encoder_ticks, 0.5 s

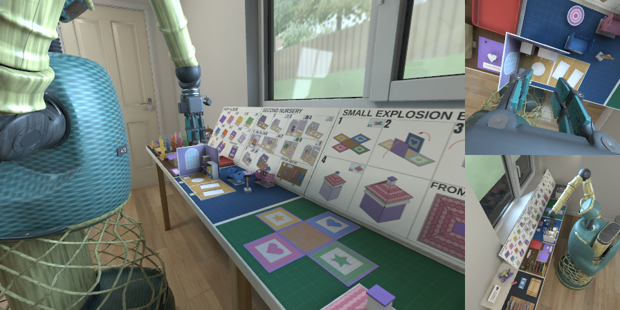R joints 148 8 59 129 -46 -47 58, 421 116 175, 3 2 -100, 48 -88 -1, 46. Torso joints 442. Camera 567 -686 304, -2 97 -24, 100 1 -5
3730,2135,2716,3517,1529,1516,2709,46,442

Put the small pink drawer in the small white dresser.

3733,2140,2721,3512,1539,1504,2701,46,441
